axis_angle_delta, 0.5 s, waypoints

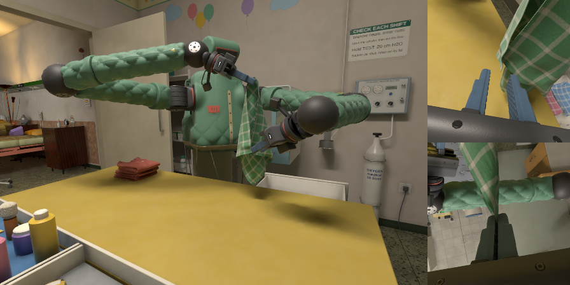R 649 -24 1226, 37 80 -47, -90 43 1, 2. L 727 -30 1018, -80 -32 -50, -37 93 0, 24. Base. Camera 1330 -298 1143, -97 20 -16, 21 98 -2

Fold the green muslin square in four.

right position: 0.0 0.0 0.0; gripper: 0.0
left position: -1.5 -0.7 -0.3
base: 0.0 0.0 0.0
